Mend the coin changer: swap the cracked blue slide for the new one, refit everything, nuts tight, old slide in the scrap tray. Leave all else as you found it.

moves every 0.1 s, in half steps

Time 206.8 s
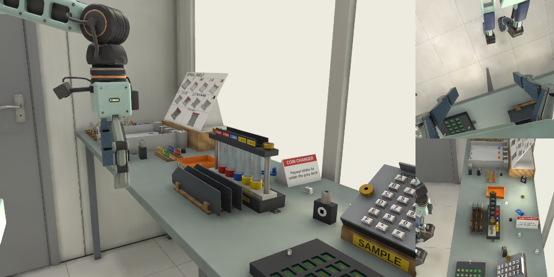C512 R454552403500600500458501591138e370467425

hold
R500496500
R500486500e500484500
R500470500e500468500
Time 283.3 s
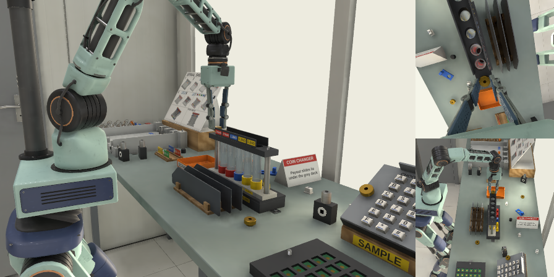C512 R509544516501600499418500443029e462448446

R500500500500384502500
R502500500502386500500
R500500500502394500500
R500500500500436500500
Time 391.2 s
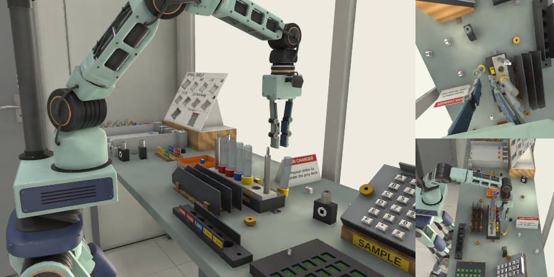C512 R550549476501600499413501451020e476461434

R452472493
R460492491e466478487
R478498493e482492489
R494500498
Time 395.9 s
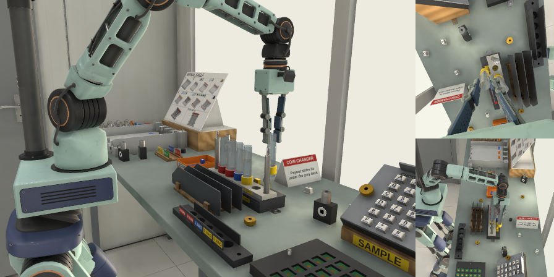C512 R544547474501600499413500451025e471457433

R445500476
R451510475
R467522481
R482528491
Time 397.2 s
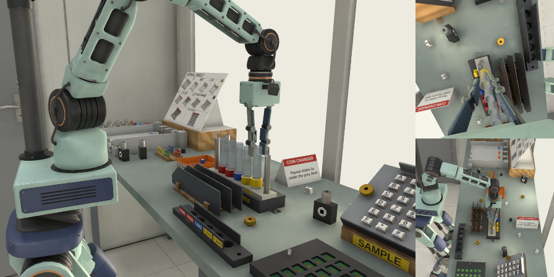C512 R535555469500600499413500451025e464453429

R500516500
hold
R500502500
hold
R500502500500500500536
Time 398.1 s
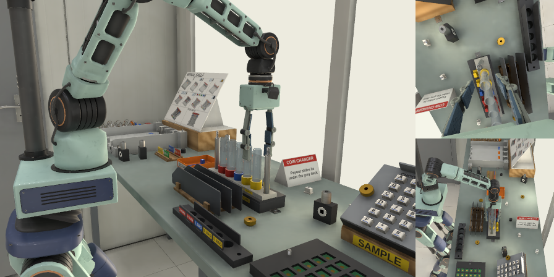C512 R535557470500600499413500451061e464454429

hold
R500498500
R500488500
R500476500
R500464500
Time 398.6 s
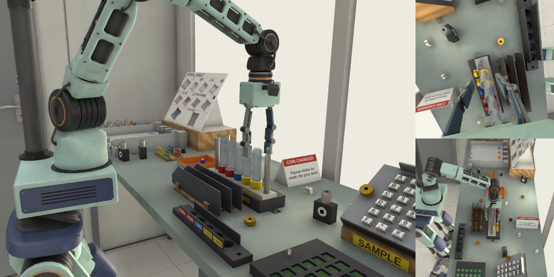C512 R535554470500600499413500451061e463453429

R500458498
R492460490
R485462480
R473466465
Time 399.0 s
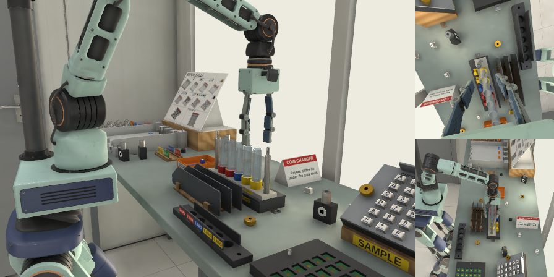C512 R533545467500600499413500451061e458450430

R463474455500500500500
R463488457
R469506461
R469528457e470492487
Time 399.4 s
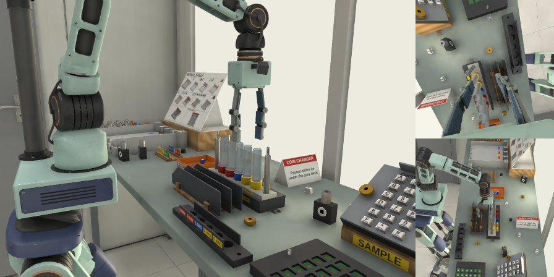C512 R526542458501600499413500451061e447445430

R461546451e470496483
R454558445
R452562443
R452564439
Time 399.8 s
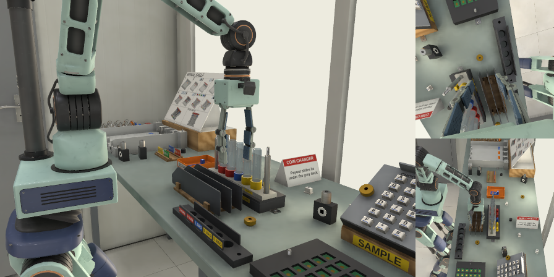C512 R516554446500600499413500450061e440444426

R452564439
R452564439
R452562439
R454560441
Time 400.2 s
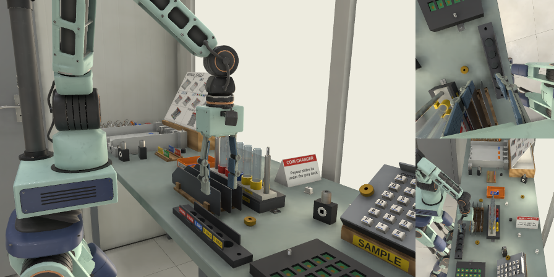C512 R505569433500600500413500450061e436445421

R455556447
R473534469
hold
hold
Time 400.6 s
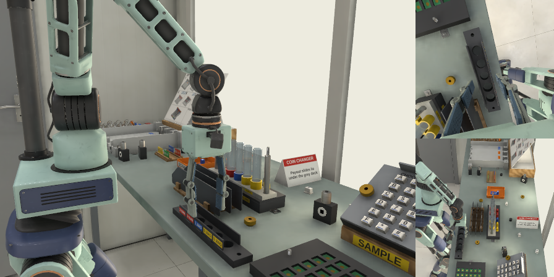C512 R499577425500600500413500450061e435447418

hold
hold
hold
R502500498
hold
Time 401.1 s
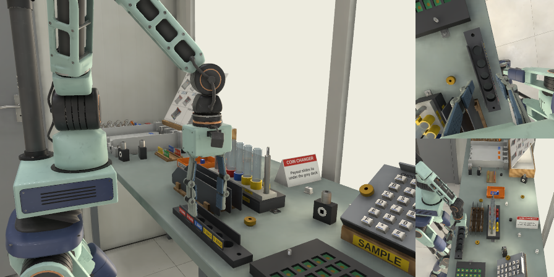C512 R499576425500600499413500450061e435447418

hold
hold
R500518502
R500536502
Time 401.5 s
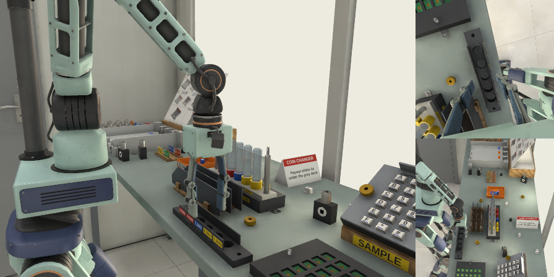C512 R499578425500600499413500451061e436447417

R500544500
R500542500
R500536500
R500524500
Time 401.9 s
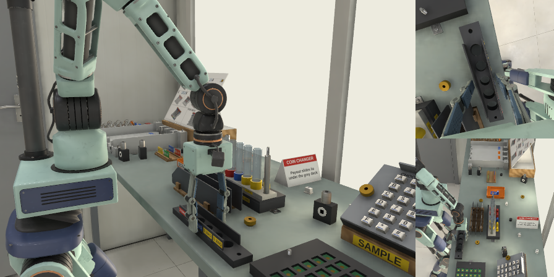C512 R500587425500600499413500450061e443451413

R498512500
hold
hold
R500500500500500500460
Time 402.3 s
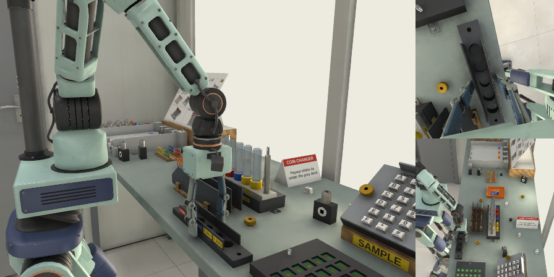C512 R499588425500600499413500450061e444452413

R500500500500500500460
R500500500500500500460
R500500500500500500460
R500500500500500500490
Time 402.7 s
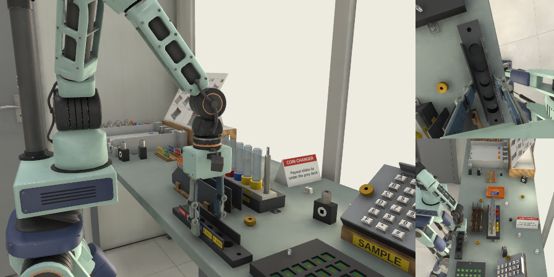C512 R499589425500600499413500450047e444452413

R500500500500500500490
R500498500500500500490
R500486500e488496498
R502468500
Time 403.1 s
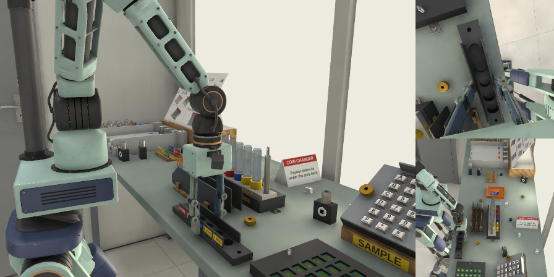C512 R499586425500600499413500450047e443451413

R502444502
R504422508
R504412510
R506416514
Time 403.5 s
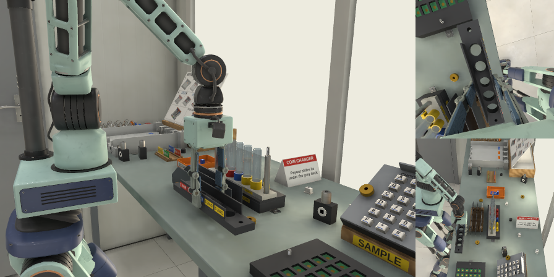C512 R500569427500600499413500451047e433445420

R509430522
R513444534
R521454551
R526460565
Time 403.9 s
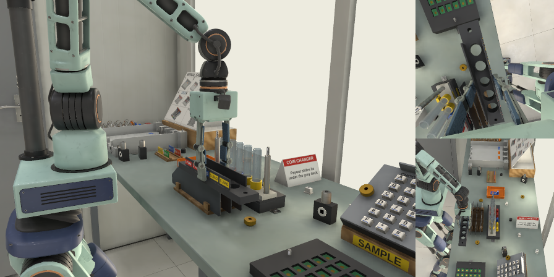C512 R504557436500600499413500451047e429441430

R532462577
R534460579
R534460583
R532462583
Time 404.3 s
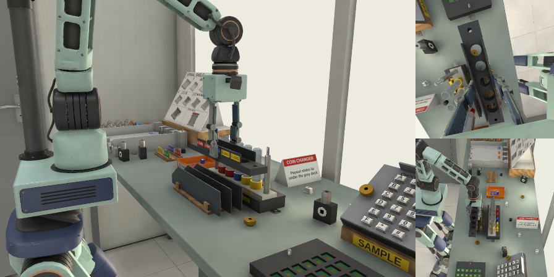C512 R511549454500600499413499451047e434440435

R532462583
R534460583
R536462585
R536466585e552516499
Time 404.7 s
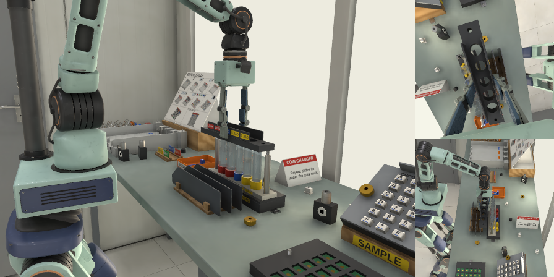C512 R519540473500600499413499451047e443442437

R532476579
R528488571
R521506553
R513518534
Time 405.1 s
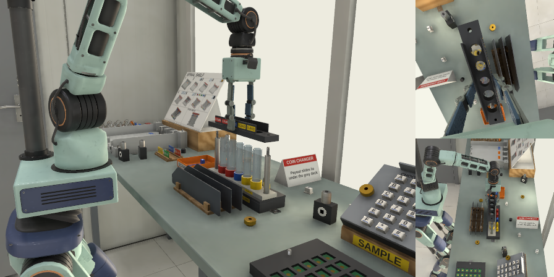C512 R524540487500600499413499451047e454446438

R506520514
R502514504
R500506500
hold
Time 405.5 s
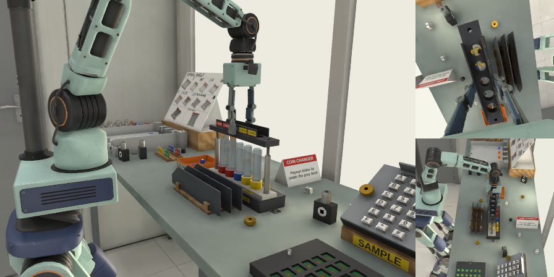C512 R525542488500600500413500451047e457447438

hold
hold
R498502500
R498508500
R500510500
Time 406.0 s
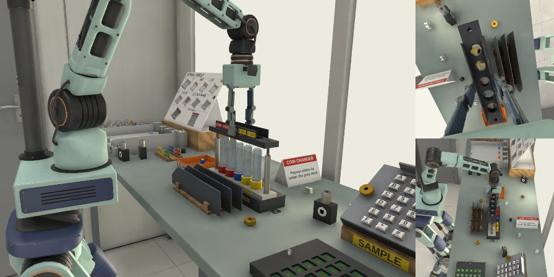C512 R524544488500600499413500451047e457447438

R500512500
R500518500
R500526500
R500524500
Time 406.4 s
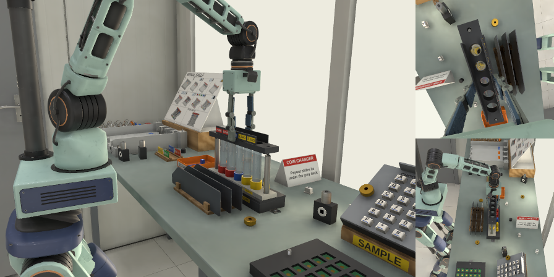C512 R524547488501600499413500451047e459448438

R500518500
R500518500
hold
hold
R500502498
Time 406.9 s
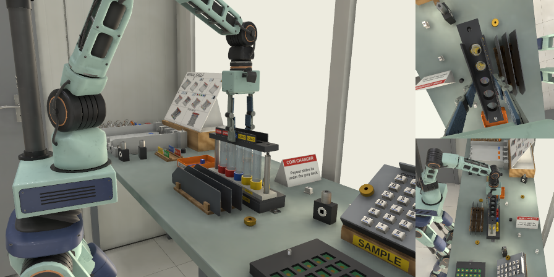C512 R524548488501600499413501451047e459448439

R500486498
R500472498
R500464500
R500476500
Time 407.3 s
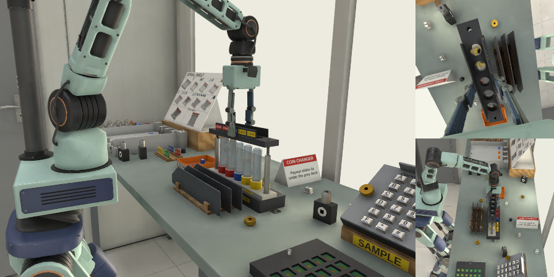C512 R524543488500600500413500451047e457447439

hold
hold
hold
R500500500504500502500
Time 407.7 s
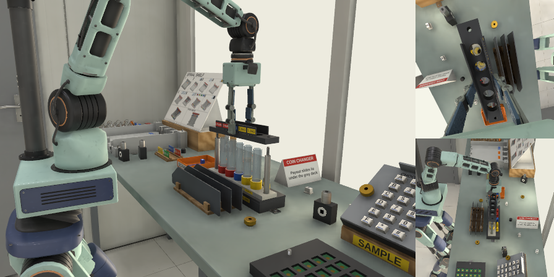C512 R524542488500600500413500451047e456447439

R500500500508500502500
R502500498508500502500
hold
hold
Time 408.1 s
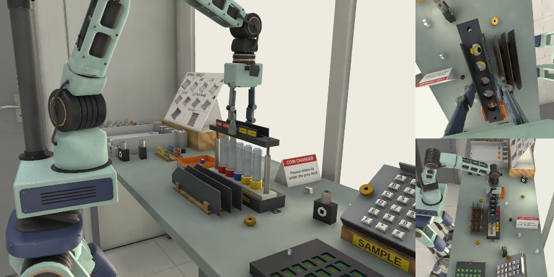C512 R525543488499600504413501451047e457447437

hold
R498498500
hold
R500500500
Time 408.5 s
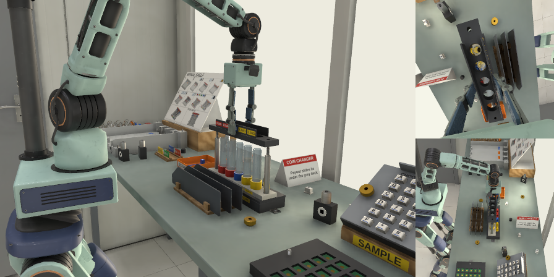C512 R524543488499600504413501451047e456447437

R500504500500498500500
R500506500
R498508500e508504494
R500514500
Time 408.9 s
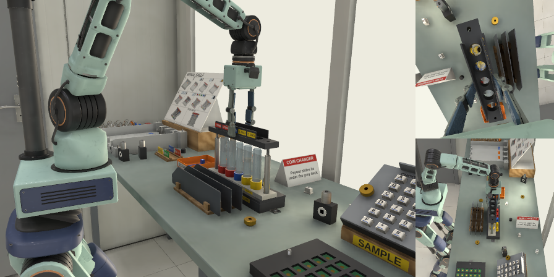C512 R524544488499600504414501450047e457448436

R500524500
R498526500
R500520500
R500510500
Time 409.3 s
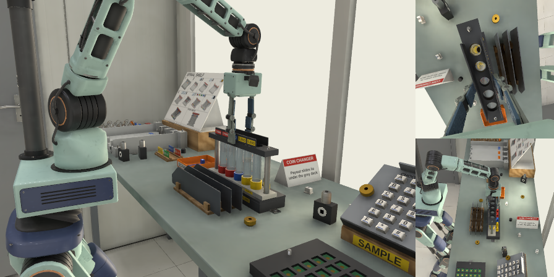C512 R524549488499600504413501450047e460449435

R500504500
hold
hold
R500502500500500500511
hold
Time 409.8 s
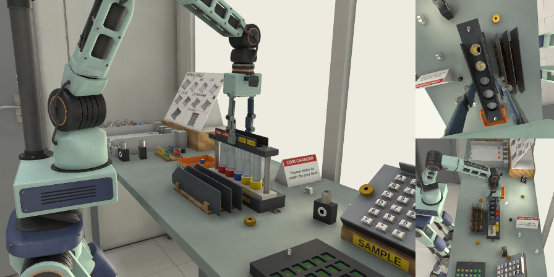C512 R524550488499600504414501450050e460449435

hold
hold
R500492500
R500478500
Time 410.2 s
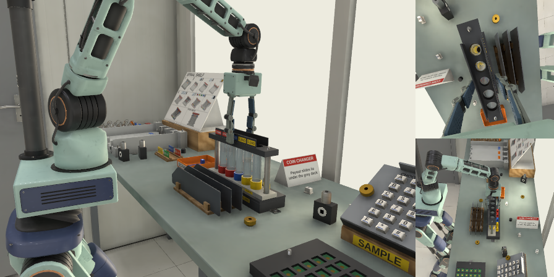C512 R524548488499600504414501450058e460449435

R500462500
R500450500
R494452504
R484462512
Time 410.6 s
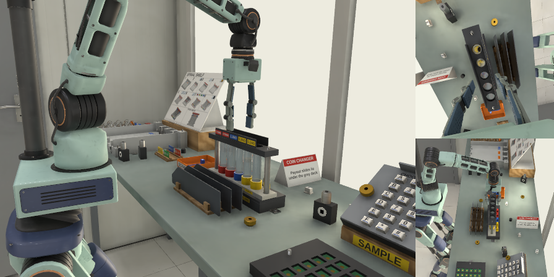C512 R523539488499600504413501450058e455446437

R465478527498500500500
R445490542
R430496556498500500500
R422498560e455480535
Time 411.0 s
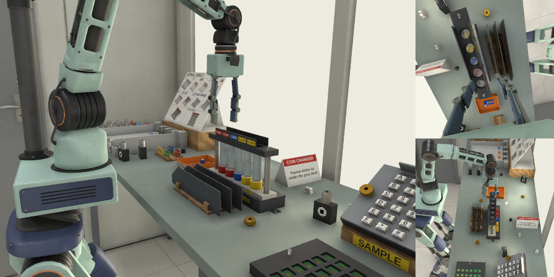C512 R511536499500600502413501450058e447442443

R422504560498500500500e457482535
R420510560e457484537
R426518556498500500500
R441530546
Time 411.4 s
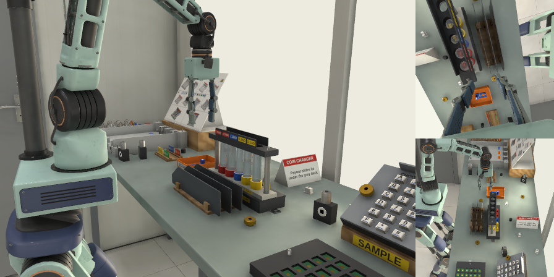C512 R494539511501600500413501450058e437438451

R453546537
R461564529500500502500
R469578525
R473588523500500500500
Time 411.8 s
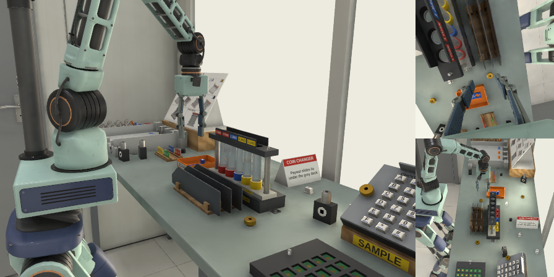C512 R486554518500600500413500450058e444440453

R473596521
R473596521
R475594519
R475592519e563534540
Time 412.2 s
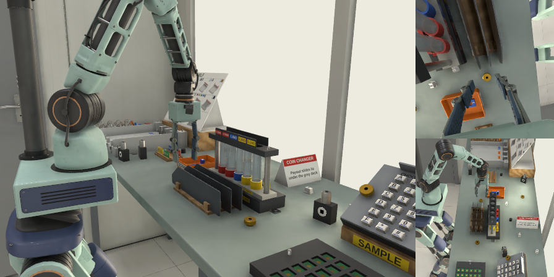C512 R481576522500600500413500450058e459446460

R480568515e545528535
R490530506500500500500e517512518
R498504500e500502504
Re498500498
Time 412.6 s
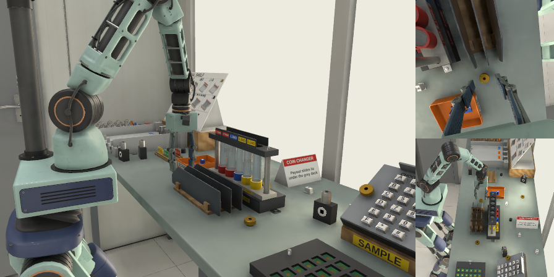C512 R479583524500600500413500450058e465450465

hold
R502506500
R502520500
R500526500
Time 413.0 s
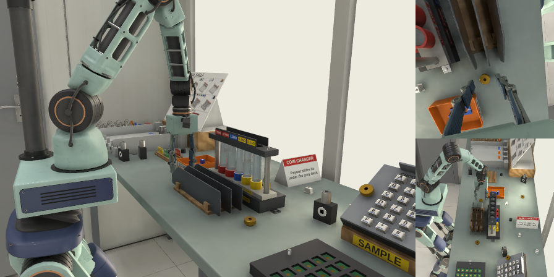C512 R479586524500600500413500450058e466451465

R500524500
R500514500
hold
hold
hold
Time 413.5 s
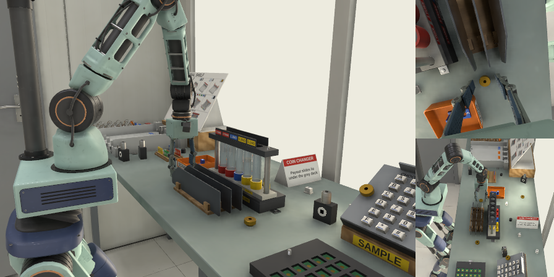C512 R479588524500600500413500450058e468452467

R500502500500500498460
R500502500500500498460
R500500500500500500460
R500498498500500500460
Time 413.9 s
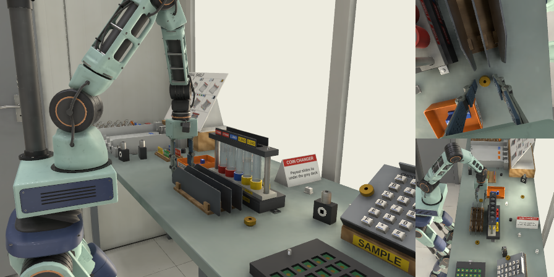C512 R479588524501600500413501450040e468452467

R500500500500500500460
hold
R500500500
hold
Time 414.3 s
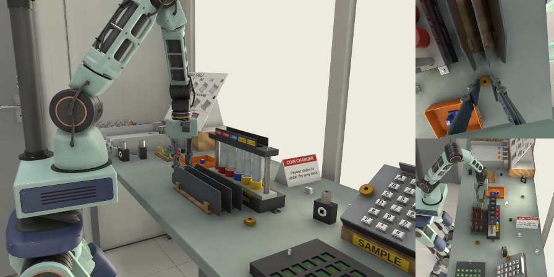C512 R479588524501600500413501450029e468452467

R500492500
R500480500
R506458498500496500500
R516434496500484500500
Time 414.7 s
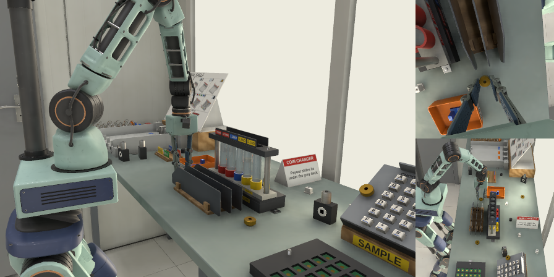C512 R479583523501600500414501449029e465450465

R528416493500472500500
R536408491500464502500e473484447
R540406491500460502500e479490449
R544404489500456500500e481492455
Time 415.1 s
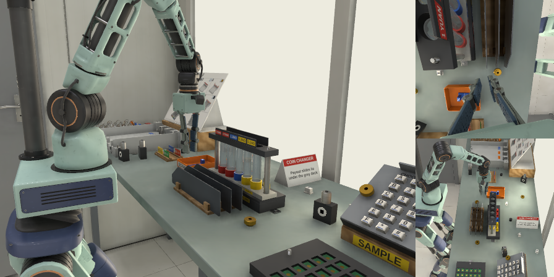C512 R487563522501600500430501429015e458445454

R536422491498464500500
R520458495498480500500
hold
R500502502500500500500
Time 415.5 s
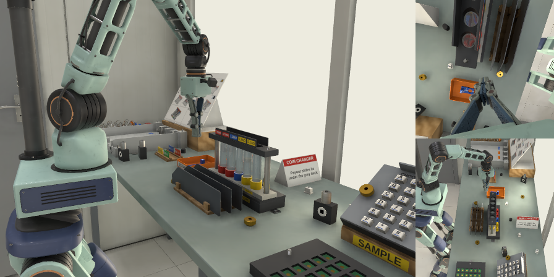C512 R491553520501600500443500418000e456445449

hold
R500500500
hold
R496506500500502500540
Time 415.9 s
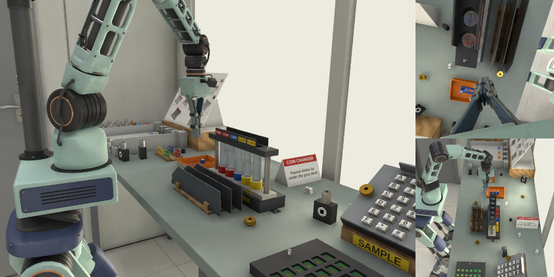C512 R491553520501600500442500418000e456445450

R484524496498510498540
R468544493494520496540
R454564491492530494539
R448574489490536494500
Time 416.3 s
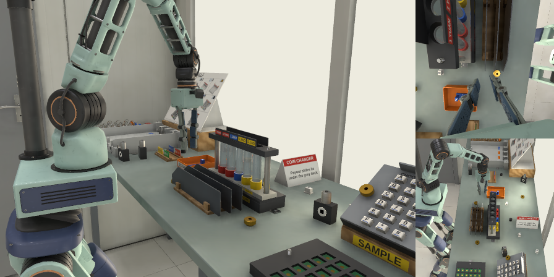C512 R483565519504600495429499430037e454444455

R446574486490536494500
R450568489492532494500
R460558491494526494500
R470544493496520494500
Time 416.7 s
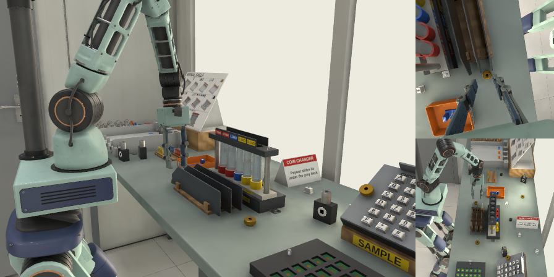C512 R474579517507599488415500448044e457445465

R484522496
R496504498500504500500
hold
R500500502
